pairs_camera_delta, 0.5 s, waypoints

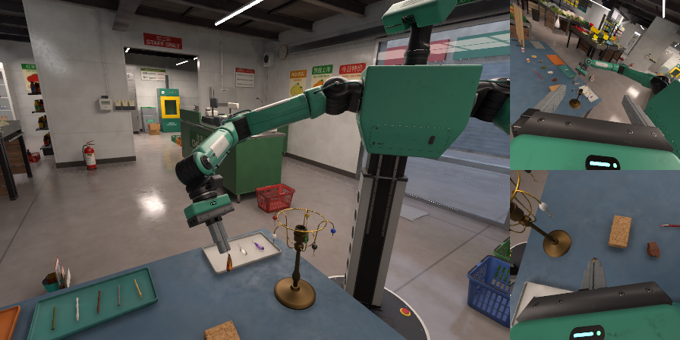R -75 187 593, 38 91 -16, -67 15 -73, 1. L 498 -158 345, -90 11 43, 33 -49 81, 110. Camera 496, 3 -96 -28

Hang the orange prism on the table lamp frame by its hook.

R: position x=+49 y=+2 z=-43 rotation rx=-3.2 ry=-42.5 rz=-19.1 grip=-1 | L: position x=+0 y=+0 z=+0 rotation rx=+0.0 ry=+0.0 rz=+0.1
